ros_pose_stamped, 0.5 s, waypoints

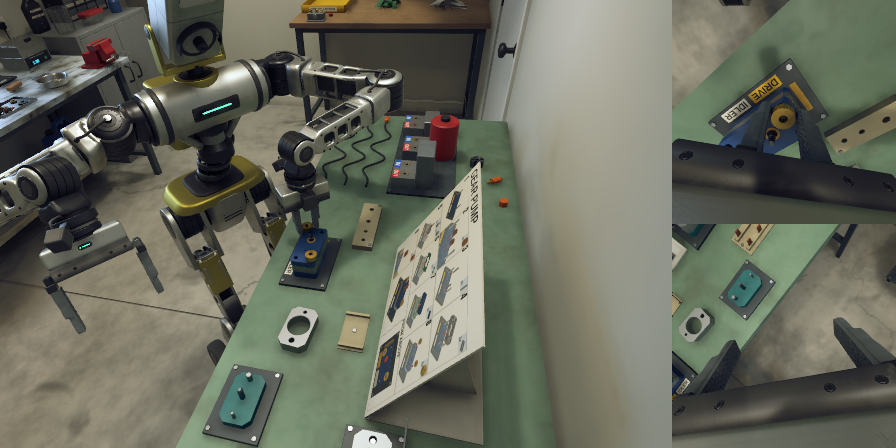R 438 -371 1064, 47 -2 -88, -6 -100 0, 110. L 354 47 924, 0 0 -100, 24 97 0, 32. Base. Camera 994 -357 1558, -61 46 -65, 65 76 -6
right_pose: {position: {x: 0.4384, y: -0.3708, z: 1.0640}, orientation: {x: 0.970, y: -0.028, z: 0.242, w: 0.006}}
right_gripper: {position: 0.1100}
left_pose: {position: {x: 0.3537, y: 0.0474, z: 0.9238}, orientation: {x: -0.119, y: -0.993, z: -0.001, w: 0.002}}
left_gripper: {position: 0.0315}
base: {forward: 0.0000, left: 0.0000, turn_left: 0.000}

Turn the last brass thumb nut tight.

right_pose: {position: {x: 0.4385, y: -0.3708, z: 1.0641}, orientation: {x: 0.970, y: -0.028, z: 0.242, w: 0.006}}
left_pose: {position: {x: 0.3537, y: 0.0474, z: 0.9237}, orientation: {x: 0.414, y: -0.910, z: 0.000, w: 0.002}}
